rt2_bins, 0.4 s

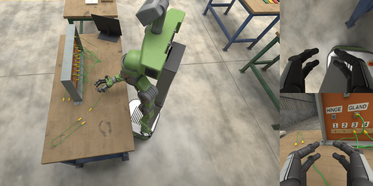R 411 174 956, 69 67 -27, 67 -73 -8, 34, tips 18 -25 146, 18 25 146, -18 25 147, -18 -25 147. L -147 275 571, -27 11 -96, 96 1 -27, 40, tips 18 28 147, 18 -28 147, -18 -28 147, -18 28 147. Base. Camera -113 711 2112, 12 -48 -87, -92 -38 8

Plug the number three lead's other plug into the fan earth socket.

0 116 208 127 130 106 208 186 128 128 128 128 128 128 128 128 128 128 128 128 128 128 128 128 128 128 173 128 128 128 128 128 128 128 128 128 128 128 128 128 128 128
